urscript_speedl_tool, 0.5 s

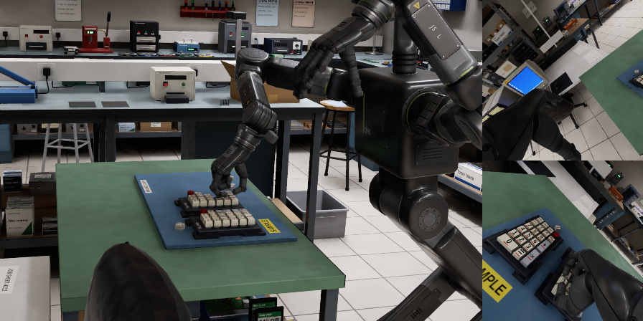R -7 535 1678, 10 99 5, -90 11 -43, 6, tips 18 32 105, 18 63 106, 6 43 72, -10 40 63, -21 39 57. L 168 178 1221, 0 100 0, 96 0 27, 96, tips 15 12 123, 21 -106 124, 4 -106 125, -13 -107 122, -28 -104 102. Base. Camera 589, 1 25 97, 100 -4 0

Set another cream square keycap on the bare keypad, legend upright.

speedl(in_tool([0.082, 0.221, -0.012, 0.15, -0.13, -0.83]), a=5) # right
rq_move(225) # right
set_thumb([0.000, 0.000, 0.000]) # right
set_index([0.000, 0.000, 0.000]) # right
set_middle([0.000, 0.000, 0.000]) # right
set_ring([0.000, 0.000, -0.001]) # right
set_little([0.000, 0.000, 0.000]) # right
speedl(in_tool([0.000, 0.000, 0.000, 0.00, 0.00, 0.00]), a=5) # left
rq_move(0) # left
set_thumb([0.000, 0.000, 0.000]) # left
set_index([0.000, 0.000, 0.000]) # left
set_middle([0.000, 0.000, 0.000]) # left
set_ring([0.000, 0.000, 0.000]) # left
set_little([0.000, 0.000, 0.000]) # left
set_base([0.000, 0.000, 0.000])
